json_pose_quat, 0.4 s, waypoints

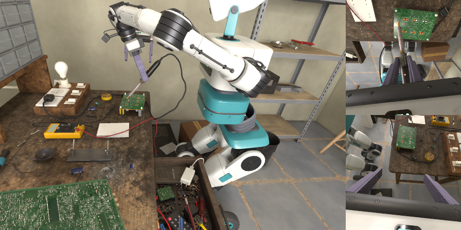R 454 -316 167, 2 61 -79, 100 -3 0, 126. L 408 6 183, -35 -7 -94, 21 -98 -1, 24. Base. Camera 384 824 486, -12 -85 -51, -99 9 9
{"right": {"position": [0.454, -0.316, 0.167], "rotation": [0.224, -0.678, -0.660, -0.233], "gripper": 0.126}, "left": {"position": [0.408, 0.006, 0.183], "rotation": [0.015, 0.978, 0.103, -0.180], "gripper": 0.024}, "base": [0.000, 0.000, 0.000]}

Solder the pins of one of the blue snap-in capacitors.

{"right": {"position": [0.454, -0.316, 0.168], "rotation": [0.224, -0.678, -0.660, -0.234]}, "left": {"position": [0.403, -0.051, 0.161], "rotation": [0.020, 0.979, 0.104, -0.175], "gripper": 0.012}}
